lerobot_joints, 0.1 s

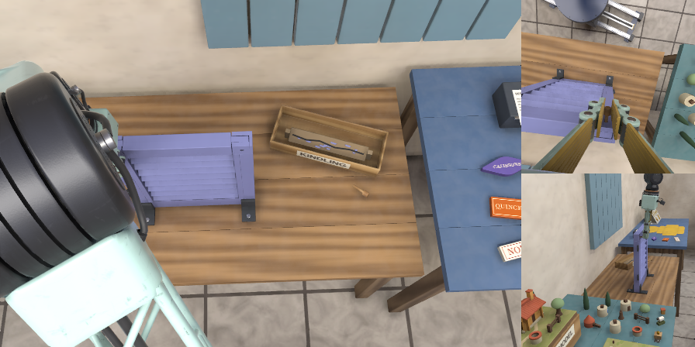R joints -19 30 116 -7 29 36, 698 212 403, 12 -2 -99, 19 98 0, 14. Torso joints 209. Camera 215 -14 1428, 36 -8 -93, -22 -98 0
{"j1.pos": -19.2, "j2.pos": 29.7, "j3.pos": 115.5, "j4.pos": -6.9, "j5.pos": 29.1, "j6.pos": 35.9, "grip.pos": 8, "t1.pos": 209.2}

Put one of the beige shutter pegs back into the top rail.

{"j1.pos": -19.0, "j2.pos": 30.0, "j3.pos": 115.0, "j4.pos": -7.0, "j5.pos": 29.3, "j6.pos": 35.7, "grip.pos": 0, "t1.pos": 209.2}
